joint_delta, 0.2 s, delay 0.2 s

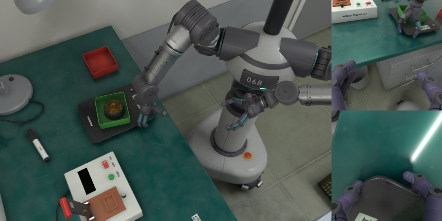R joints 146 4 -30 114 22 -38 -34, 284 -314 13, -1 0 -100, 98 -21 -1, 50, tips 0 -32 96, 8 24 97, -8 34 97. L joints 129 27 68 130 59 22 -23, 274 -73 126, 30 -79 -54, -93 -36 -1, 70, tips 0 41 96, 8 -40 97, -8 -40 97. Torso joints 128. Camera 763 -118 844, -53 -15 -84, -28 96 1

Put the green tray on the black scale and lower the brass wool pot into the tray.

R487540472456479484481491t500501500i500507500m500498500 L500498500499500500500501t500501500i500499500m500500500
